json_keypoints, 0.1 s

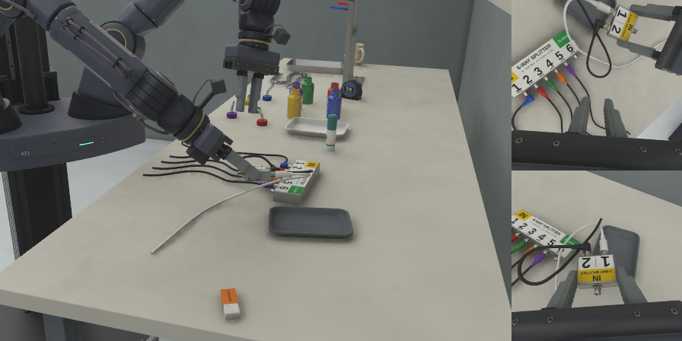R 621 231 102, 31 70 -65, 95 -28 15, 54. L 486 313 181, 17 -23 -96, -5 -97 23, 20. Camera 1427 -300 483, -77 52 -37, 56 83 2
{"right": {"points": [583.6, 147.2, 180.0, 585.9, 241.1, 96.7, 656.0, 220.4, 108.0]}, "left": {"points": [465.3, 341.6, 295.5, 485.0, 293.9, 185.3, 486.9, 333.0, 176.1]}}

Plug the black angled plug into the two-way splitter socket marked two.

{"right": {"points": [596.1, 166.0, 167.7, 607.9, 263.0, 90.9, 667.0, 237.5, 95.0]}, "left": {"points": [458.3, 349.4, 297.5, 477.6, 301.7, 187.3, 479.5, 340.7, 178.0]}}
